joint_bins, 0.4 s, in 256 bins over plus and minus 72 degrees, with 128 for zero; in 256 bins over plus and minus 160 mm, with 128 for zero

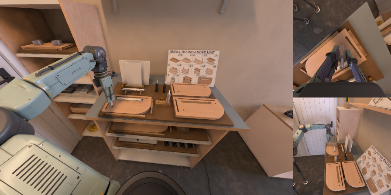R joints -81 112 83 92 -113 -96 -155, 667 270 113, 0 0 -100, 62 79 0, 20. Torso joints 598. Base. Head 5 40. Camera 241 7 488, 76 7 -64, 9 -100 0

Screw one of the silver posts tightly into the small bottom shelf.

128 128 129 129 128 130 116 0 128 128 128 128 128 128
